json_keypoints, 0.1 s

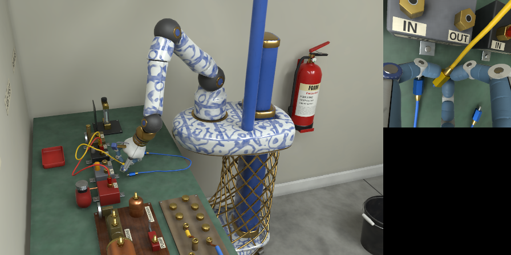R 456 184 854, 44 -29 -85, -26 -95 19, 12, tips 0 -17 132, 10 7 131, -10 7 131. Base. Camera 505 1517 1750, -21 -85 -48, -97 22 2
{"arm": {"points": [403.7, 218.8, 956.4, 460.2, 199.2, 851.2, 452.0, 169.2, 857.1], "thumb": [0.0, -17.3, 132.4], "index": [10.0, 6.8, 130.9], "middle": [-9.6, 7.3, 131.1]}, "base": [0.0, 0.0, 0.000]}

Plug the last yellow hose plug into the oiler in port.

{"arm": {"points": [404.1, 219.0, 958.4, 459.1, 193.7, 854.3, 453.9, 174.8, 858.1], "thumb": [0.0, -10.9, 128.8], "index": [9.0, 2.8, 128.9], "middle": [-6.8, 3.1, 128.7]}, "base": [0.1, 0.0, 0.000]}
